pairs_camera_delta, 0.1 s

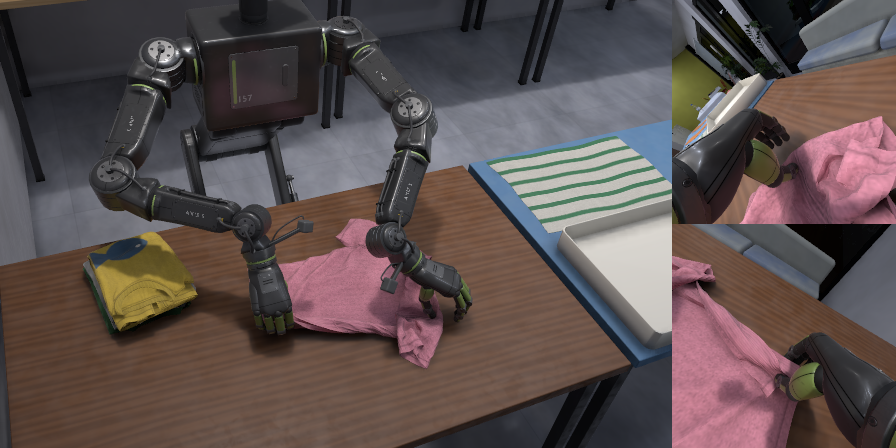R -106 198 1415, 7 67 74, 27 70 -66, 1, tips 16 42 122, 21 58 125, 4 57 124, -13 54 121, -27 56 109. L 231 191 1462, 17 76 63, -96 -1 28, 37, tips 15 -20 124, 21 -72 125, 4 -72 125, -12 -73 122, -28 -74 110. Base. Camera 1138, 6 -73 -68

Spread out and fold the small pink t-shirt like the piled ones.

R: position x=+0 y=+0 z=+0 rotation rx=+0.0 ry=+0.0 rz=+0.0 grip=-1 thumb thumb_x=+0 thumb_y=+5 thumb_z=-2 index index_x=+0 index_y=-4 index_z=-1 middle middle_x=+0 middle_y=-1 middle_z=+0 ring ring_x=+0 ring_y=+0 ring_z=+0 little little_x=+0 little_y=+0 little_z=+0 | L: position x=+12 y=+3 z=+0 rotation rx=+0.2 ry=+0.5 rz=+0.1 grip=-1 thumb thumb_x=+1 thumb_y=-1 thumb_z=-1 index index_x=+0 index_y=+1 index_z=+0 middle middle_x=+0 middle_y=+1 middle_z=+0 ring ring_x=+0 ring_y=+0 ring_z=+0 little little_x=+0 little_y=+0 little_z=+0 | base forward=+0 left=+0 turn_left=+0.0
